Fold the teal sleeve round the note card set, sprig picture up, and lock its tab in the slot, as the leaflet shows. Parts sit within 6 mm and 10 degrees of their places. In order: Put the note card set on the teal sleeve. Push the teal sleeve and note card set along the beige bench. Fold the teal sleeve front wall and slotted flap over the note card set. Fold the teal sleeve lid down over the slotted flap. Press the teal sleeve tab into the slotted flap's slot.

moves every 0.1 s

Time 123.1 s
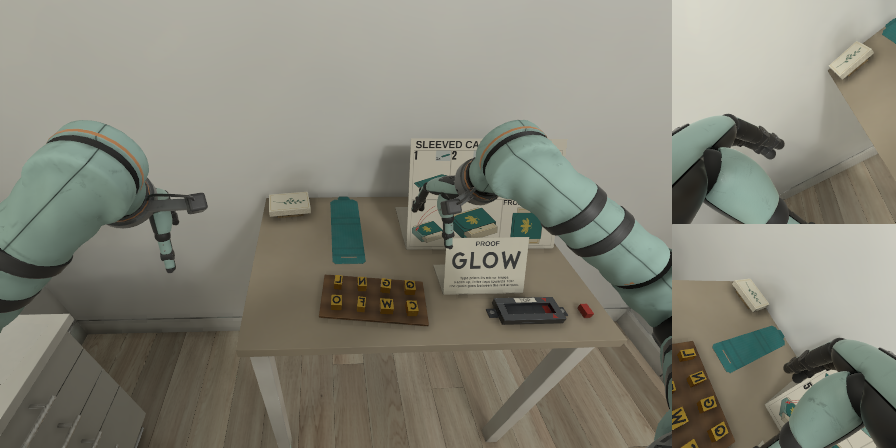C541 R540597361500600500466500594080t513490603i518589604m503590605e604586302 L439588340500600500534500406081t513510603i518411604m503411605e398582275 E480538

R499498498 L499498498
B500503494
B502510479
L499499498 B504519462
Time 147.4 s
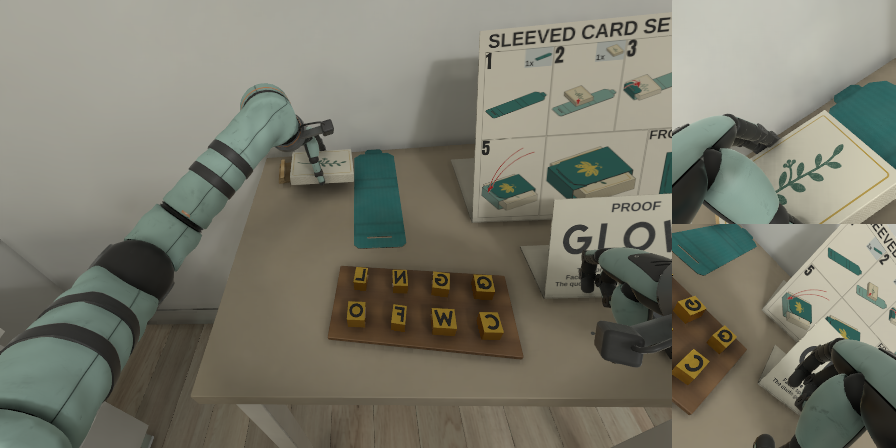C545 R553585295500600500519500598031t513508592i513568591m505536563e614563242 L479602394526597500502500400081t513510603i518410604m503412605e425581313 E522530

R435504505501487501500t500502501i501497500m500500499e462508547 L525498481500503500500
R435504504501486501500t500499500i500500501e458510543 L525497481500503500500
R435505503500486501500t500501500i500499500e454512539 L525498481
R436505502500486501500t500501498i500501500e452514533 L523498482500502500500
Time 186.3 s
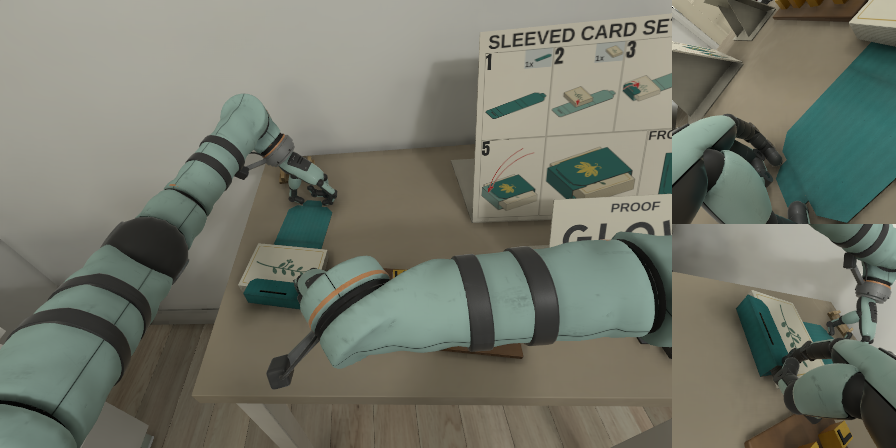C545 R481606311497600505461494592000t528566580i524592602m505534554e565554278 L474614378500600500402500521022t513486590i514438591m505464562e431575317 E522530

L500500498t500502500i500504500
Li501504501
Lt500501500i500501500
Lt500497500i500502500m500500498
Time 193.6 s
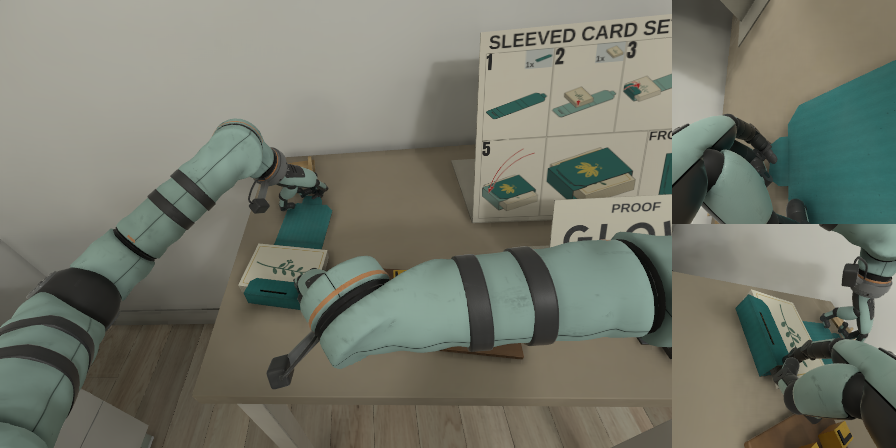C545 R481606311497600505461494592000t528566580i524592602m505534554e566554278 L469612377489597521410499456019t513483590i514440591m505463562e408584306 E522530

Ri500496501 L500502498508504483500m500500497
Ri500495502 L500500497506507487500i501504499m500500497
Ri500497502 L500499497505511490500t500499501i500502501m500500497
L501498496503514493500i500500501
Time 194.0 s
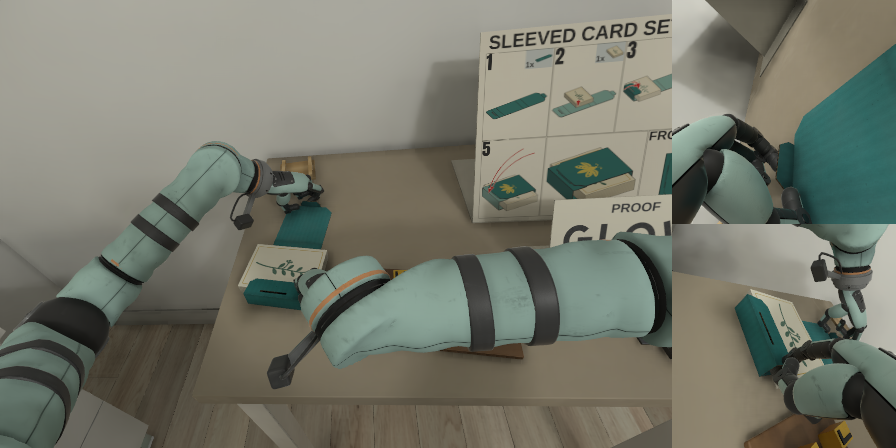C545 R481606311497600505461494592000t528566580i525592602m505534554e566554278 L470612377510595529407519468009t514476589i515446590m505463557e404590300 E522530

Ri499496502 L501498496502517494500t500503501i500500501m500500497
Ri499496501 L501498495501519496500t501501501i500501501
L501499495500519500500t500505501i499494501m501500500
L501500495500519505500t500505501i499494501m500500502
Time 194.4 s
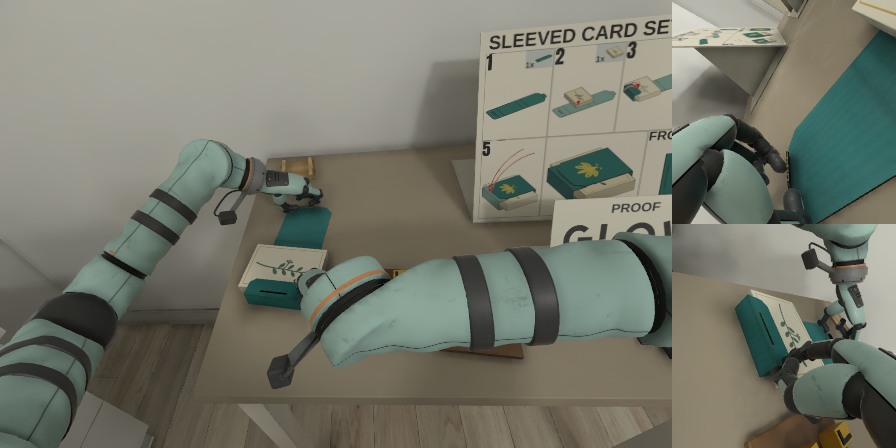C545 R481606311497600505461494592000t528566580i524592602m505534554e566554278 L471612375520594526403522496011t514477589i514444591m506463556e406590302 E522530

L501501496499517510500i499494500m500500503
L501501497500512509500t500504501
L500498499500499497500t500504501i500498500m500500502
L499496502500486487500m500500502
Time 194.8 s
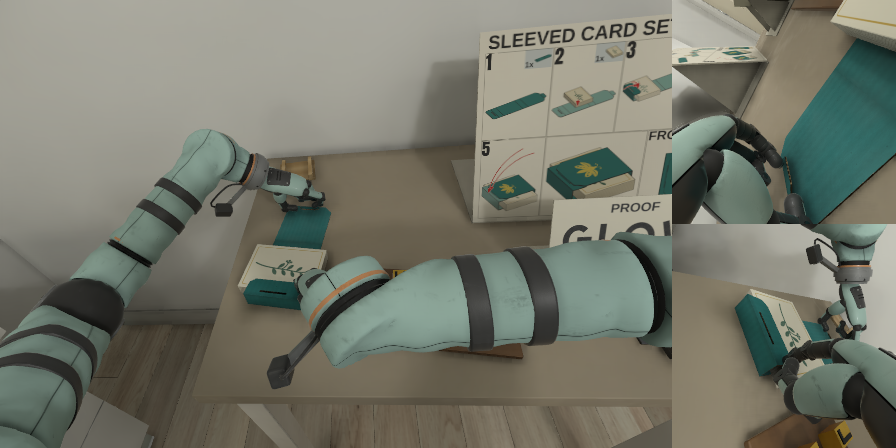C545 R481606311497600505461494592000t528566580i524592602m505534554e565554278 L471612374518595524402517506016t513480589i514439591m505463558e408587305 E522530

L498495504501478488500m500500502e490518484
L499496504500473498500e490510488
Ri500496502 L501497504496470511500m500500501e495491503
L501497504492472522500m500500501e507476518
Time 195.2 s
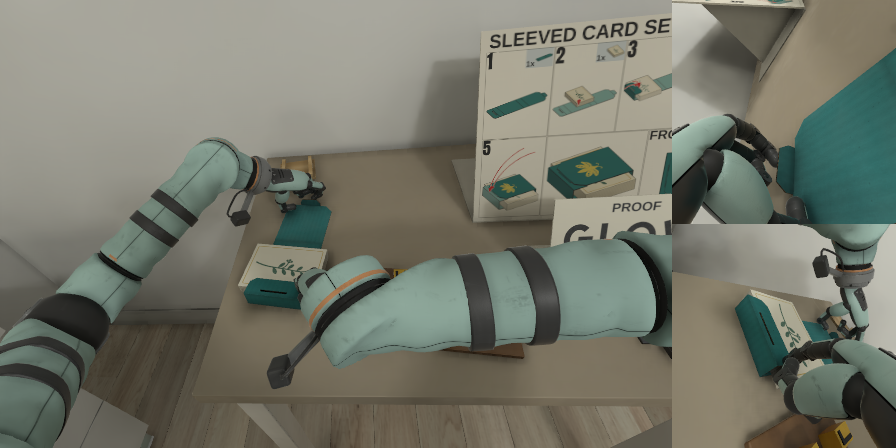C545 R481606311497600505461494592000t528566580i524592602m505534554e566553278 L470611377509596528407518469019t513483590i514439591m505463560e404589301 E522530

L501496504488481529500i500499500m500500502e524469529
L499496503487491530500t500504500i499496500
L495495501489498525500t499506500i499494500
L493495498493501517500
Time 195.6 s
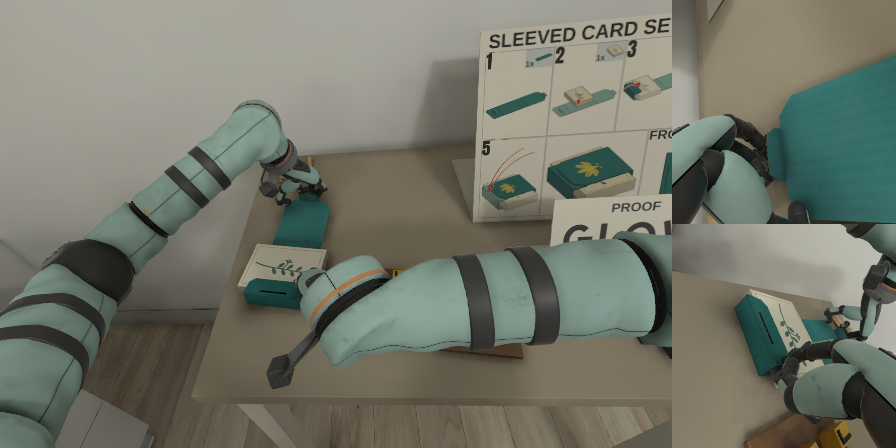C545 R481606311497600505461494592000t528566580i525592602m505534554e565553277 L467611378463592509416471455025t513487590i513434591m505463562e414577311 E522530

L494496496495500512500
L497497496496499508500
Lt500501500
L500498499500500501500
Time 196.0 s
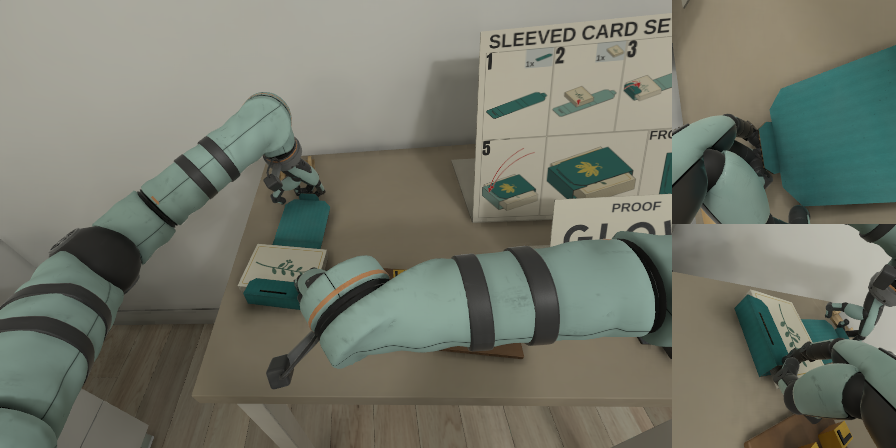C545 R481606311497600505461494592000t528566580i524592602m505534554e565553278 L465610377454589505419461456028t513489590i513433591m505463562e417574314 E522530

hold
hold
L498499495500499500500
L497498491
R500501498i499496501 L498494493499499500500
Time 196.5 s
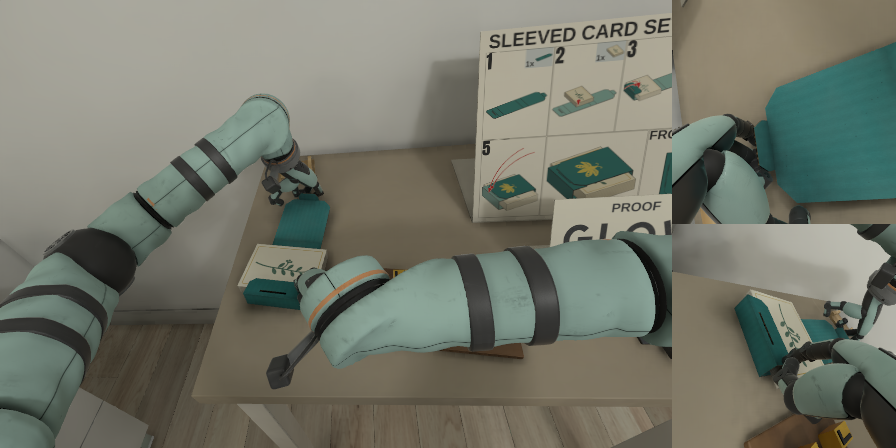C545 R481606311497600505461494592000t528566580i524592602m505534554e565553277 L464610376454589504420461455028t513489590i513433591m505463562e415574313 E522530

L499489496498500499500
L499484496497500499500
L499481495
L499478493498500499500
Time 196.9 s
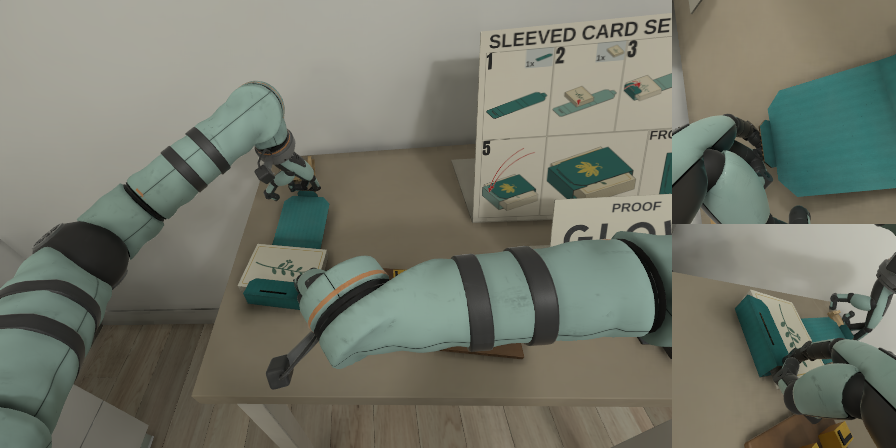C545 R481606311497600505461494592000t528566580i524592602m505534554e565553277 L464604373455589501420460456028t513489590i513433591m505463562e414571313 E522530

L498476489497500499500
L497474485497500499500
R500501497i500497501 L497475480496500498500
L496476477496500498500
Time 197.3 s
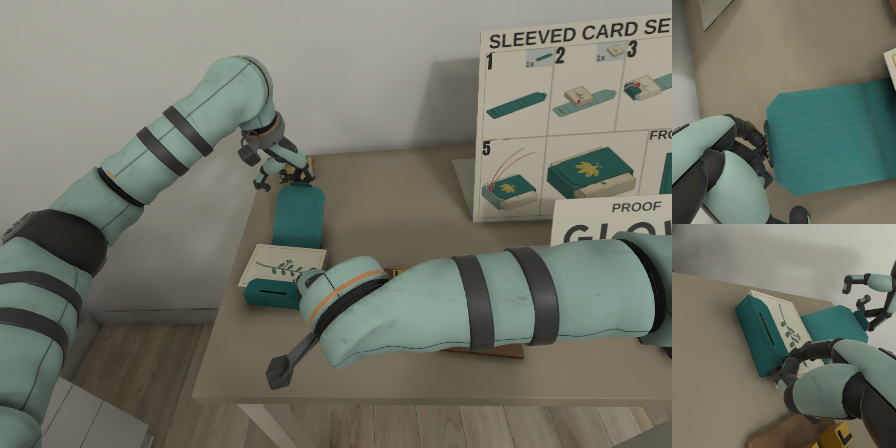C545 R481606311497600505461494592000t528566580i524592602m505534554e565553277 L463594367457590498419460458028t513489590i513432591m505463562e410565313 E522530

R500501497 L495478475496500499500
L495480474496500499500
R500501497 L495482473496499499500
R500501496i501496502 L494485471496499498500
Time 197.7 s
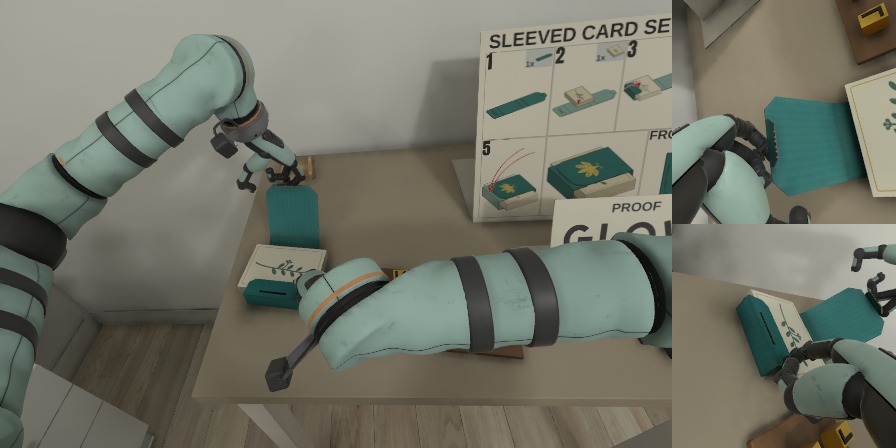C545 R481606310497600505461494592000t528566580i524593601m505534554e565553278 L460586356459591493418460459028t513489590i513432591m505463562e403558310 E522530

L494488470496500498500
Ri501495502 L494492470496500498500
L494496471496500497500e484498489
L494501472498500493500
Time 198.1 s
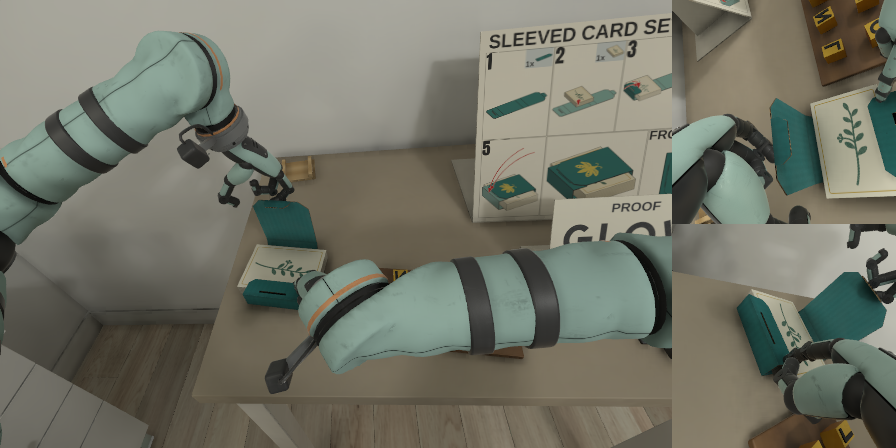C545 R481606310497600506461494592000t528566580i524593602m505534554e565553278 L457583344462592489417461461028t513489590i513432591m505463562e395555305 E522530

Ri501494502 L494506472499500490500
R500501497499500499500 L494509474500500490500
R500501497 L494512476501500490500
L495515479502500490500e480510476
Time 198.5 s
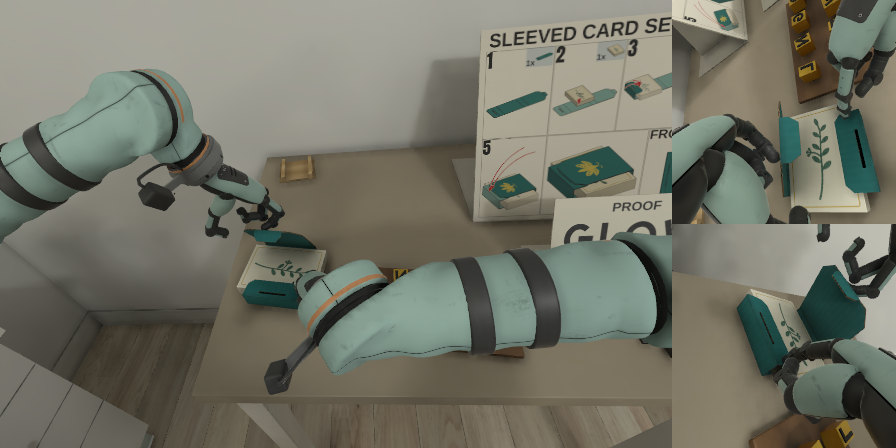C545 R481606310497600506461494592000t528566580i525593602m505534554e565553278 L456586334474596490412472461028t513489590i513432591m505463562e383555294 E522530

L496516481503500491500
L496517484503500492500
Ri499495501 L497517487503501493500
L498516490502500494500
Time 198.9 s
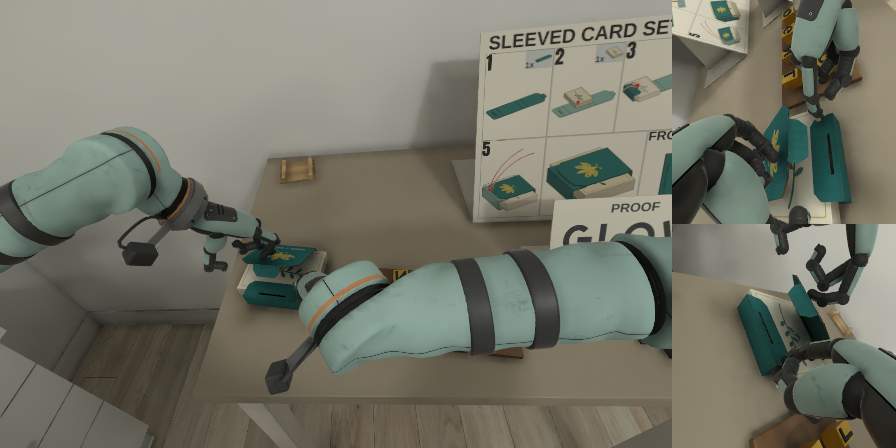C545 R481606310497600506461494592000t528566580i525592602m505534554e566554278 L454595327488599495409487461028t513489590i513432591m505463562e376562284 E522530

L498515492501500496500
Ri499495502 L499511494
Ri499494502 L500507495i500500501
L501503497500500500500
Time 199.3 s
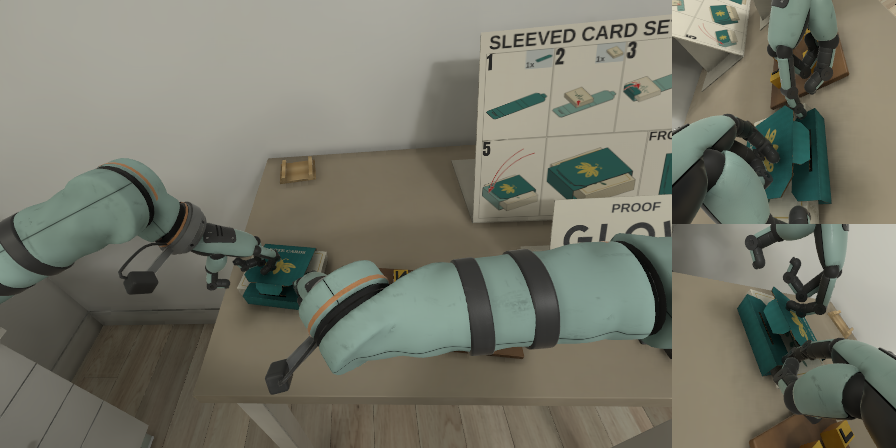C545 R481606310497600506461494592000t528566580i525592602m505534554e566554278 L454601324492600496409491460028t513489590i513432591m505463562e374567280 E522530

Ri499495502
Ri498495502
hold
L500499499
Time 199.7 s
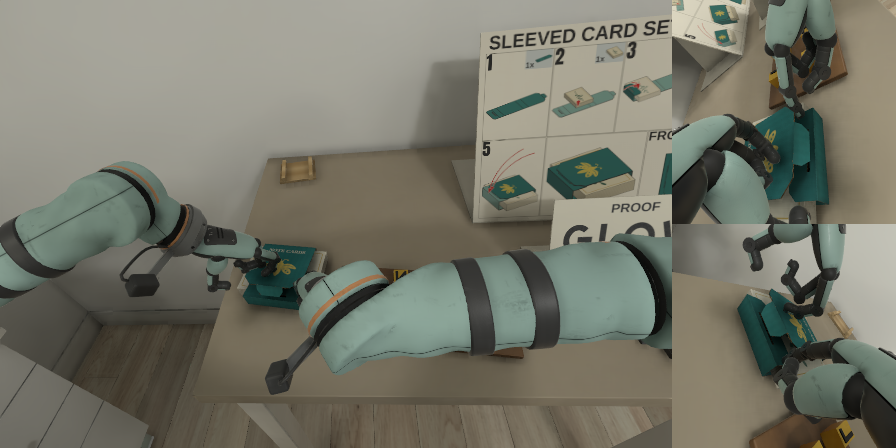C545 R481606310497600506461494592000t528566580i524592602m505534554e566554278 L454601324492600496409491460028t513489590i513433592m505463562e374567280 E522530

hold
R500501498i499495502 L500500499
R500501496 L500500498i500500499
L500500498
R500501496i499495502
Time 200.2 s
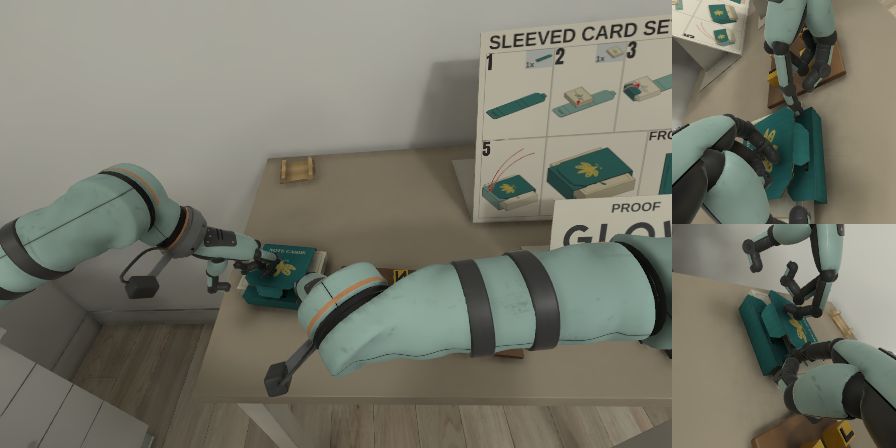C545 R481606310497600506461494592000t528566580i524593602m505534554e565553278 L454602324492600496409491460028t513489590i513432591m505463562e374568280 E522530

L500499499
hold
hold
R500501497i500495501
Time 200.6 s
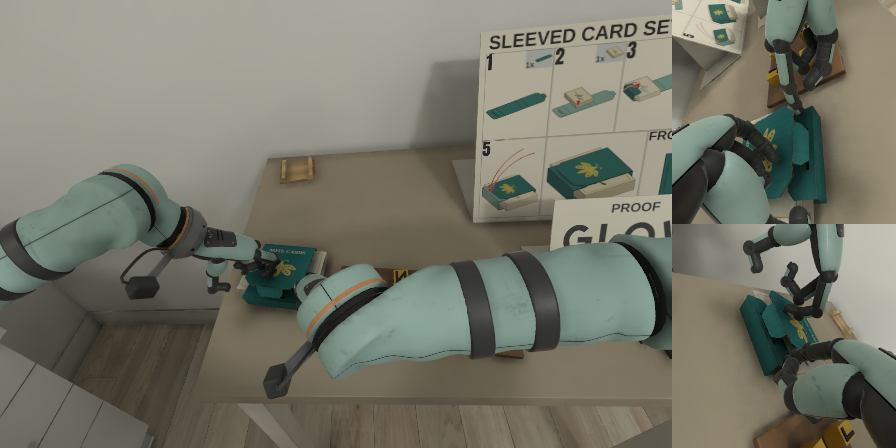C545 R481606309497600506461494592000t528566580i523593602m505534554e565553278 L454602324492600496409491460028t513489590i513432591m505463562e374568280 E522530

R500501496 Li500500501
R500501496
hold
Ri500495502
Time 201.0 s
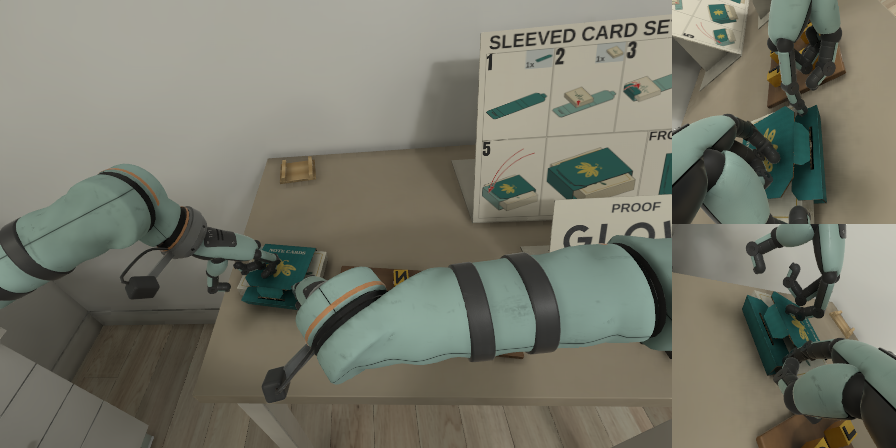C545 R481606309497600505461494592000t528566580i524592602m505534554e565553278 L454602324492600496409491460028t513489590i513432592m505463562e374568280 E522530

R501500498
hold
hold
Ri499496501
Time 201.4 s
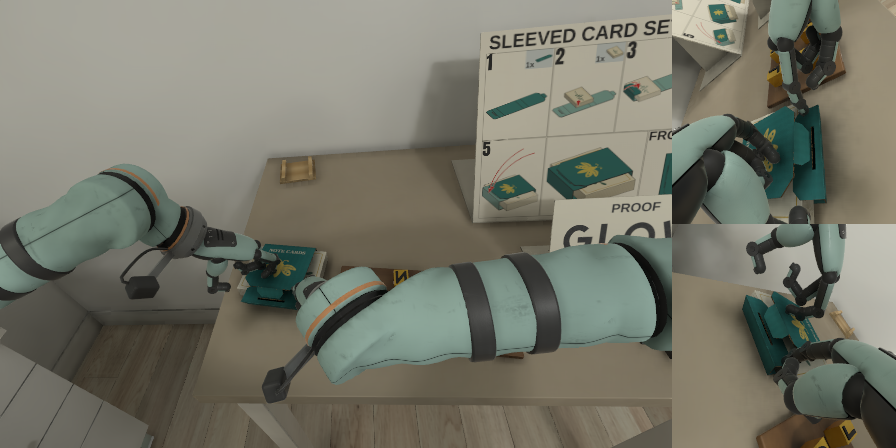C545 R481606308497600505461494592000t528566580i525591602m505534554e565553278 L454602324492600496409491460028t513489590i513432592m505463562e374568280 E522530

hold
R501501499i499497501
R501500500 Li500500499
R501500501
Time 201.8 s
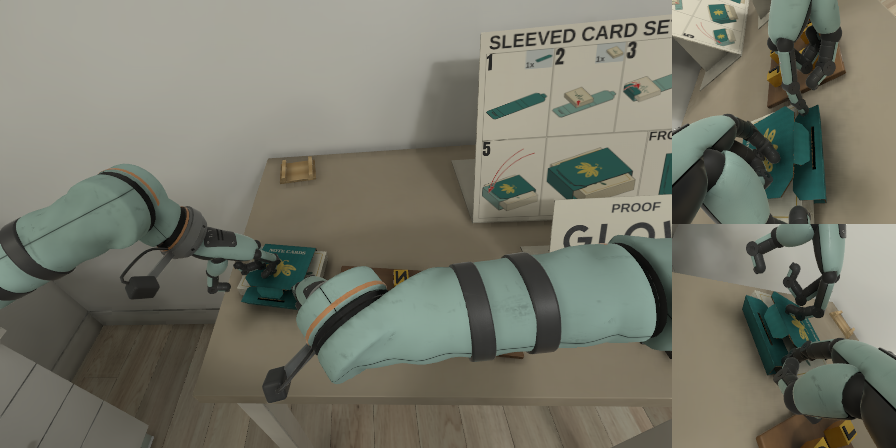C545 R481606309497600505461494592000t528566580i525591602m505534554e565553278 L454602324492600496409491460028t513489590i513432592m505463562e374568280 E522530

hold
Ri499498501
Ri499499501
hold
Ri498500500
hold
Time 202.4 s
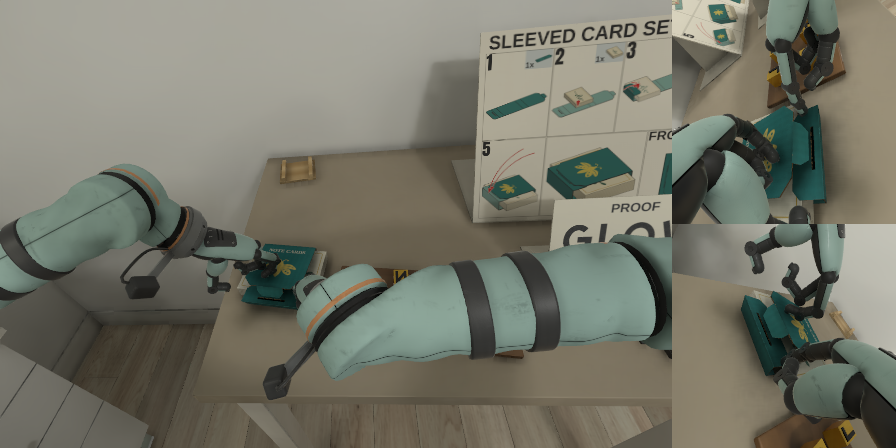C545 R481606309497600505461494592000t528566580i525591603m505534554e565553278 L454602324492600496409491460028t513489590i513433591m505463562e374568280 E522530

R501501500 Li500500501
Ri499500500
R501500500
hold
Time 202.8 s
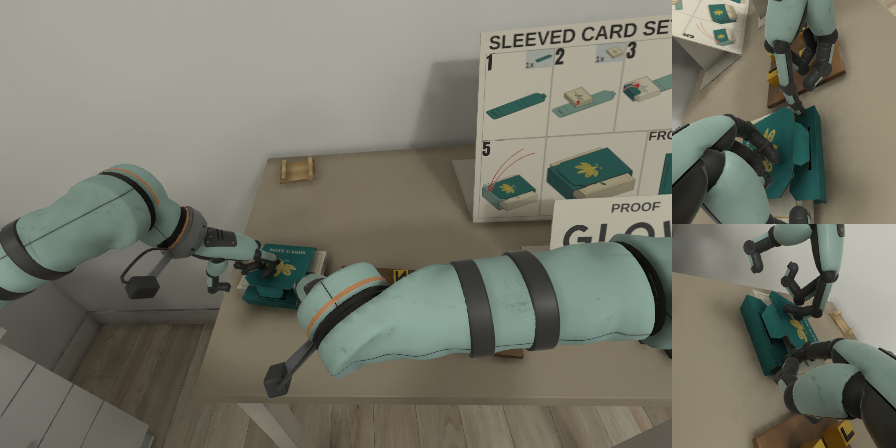C545 R481606310497600505461494592000t528566580i524592602m505534554e565553278 L454602324492600496409491460028t513489590i513433592m505463562e374568280 E522530

hold
hold
R500501499
hold
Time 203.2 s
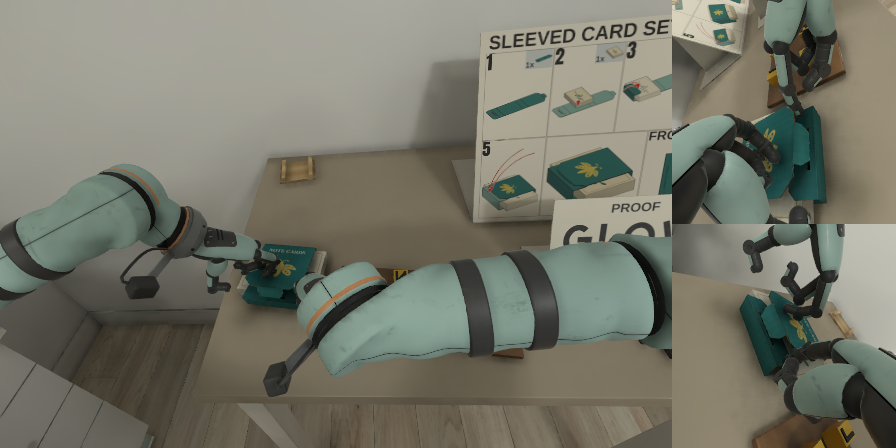C545 R481606310497600505461494592000t528566580i524592602m505534554e565553278 L454602324492600496409491460028t513489590i513433592m505463562e374568280 E522530

hold
R500500498
R500500497
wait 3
R500500497i501498501
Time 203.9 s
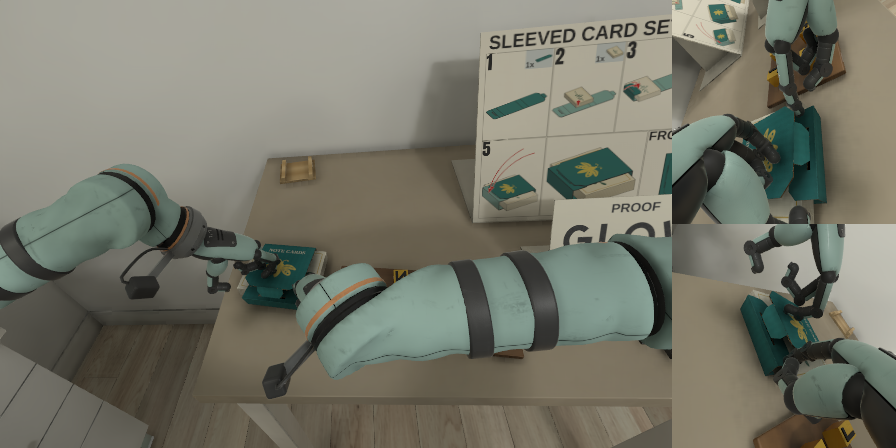C545 R481606309497600505461494592000t528566580i523593602m505534554e565553278 L454602324492600496409491460028t513489590i513433592m505463562e374568280 E522530

hold
hold
hold
hold
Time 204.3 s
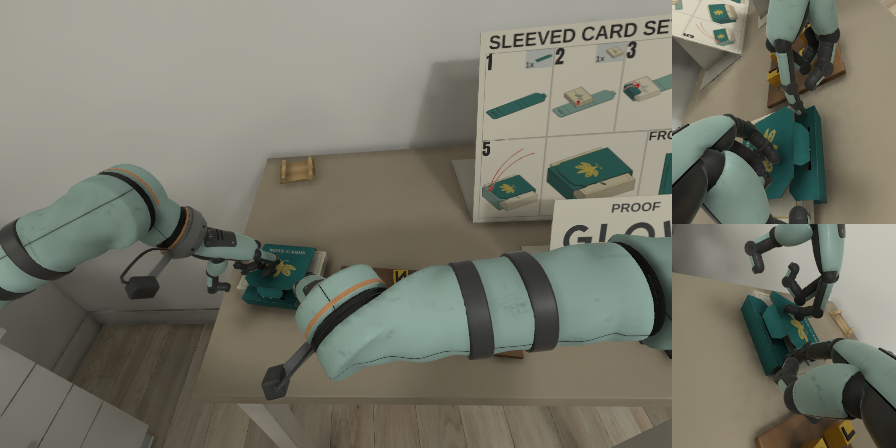C545 R481606309497600505461494592000t528566580i524593602m505534554e565553278 L454602324492600496409491460028t513489590i513433592m505463562e374568280 E522530

hold
hold
Ri501497501
hold
